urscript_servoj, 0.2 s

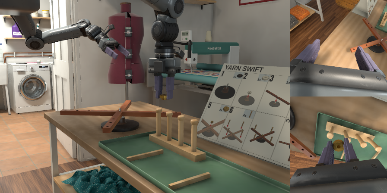R joints 32 79 -51 94 -72 -11 -107, 368 -525 172, 0 0 -100, 45 -89 0, 29. L joints 25 34 -27 103 -58 -16 -140, 538 84 286, 40 -72 -56, -90 -43 -10, 94. Torso joints 596. Base. Camera -208 -1293 331, 54 83 -17, 84 -55 0
servoj([0.5538, 1.3708, -0.8986, 1.6436, -1.2489, -0.1953, -1.8622]) # right
rq_move(177) # right
servoj([0.4279, 0.5994, -0.4644, 1.7957, -1.0106, -0.2745, -2.4448]) # left
rq_move(0) # left
set_torso([0.596])
set_base([0.000, 0.000, 0.0000])

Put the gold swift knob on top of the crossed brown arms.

servoj([0.5544, 1.3715, -0.8983, 1.6425, -1.2497, -0.1948, -1.8633]) # right
rq_move(255) # right
servoj([0.4280, 0.5981, -0.4650, 1.7954, -1.0101, -0.2749, -2.4450]) # left
set_base([0.000, 0.054, 0.0000])
